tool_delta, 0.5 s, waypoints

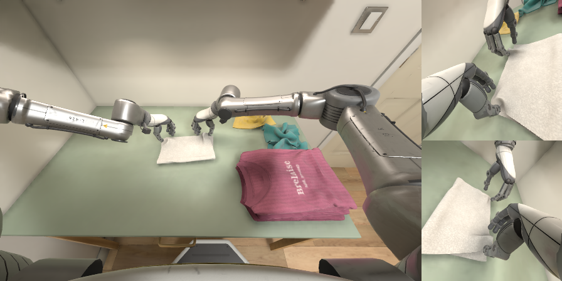R -34 525 505, 1 100 0, -97 1 25, 40, tips 14 22 134, 25 79 135, 6 78 135, -11 79 131. L -213 524 482, 0 100 0, -62 0 -78, 40, tips 14 -22 134, 25 -79 136, 7 -79 136, -11 -79 131. Base. Head 0 49. Camera 1328, 0 76 66, 100 0 0

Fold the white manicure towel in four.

R500432441500500500501t500500500i500500500m500500500r500500500 L471540441500500500500t500500500i500500500m500500500r500500500 B500500500 E499500
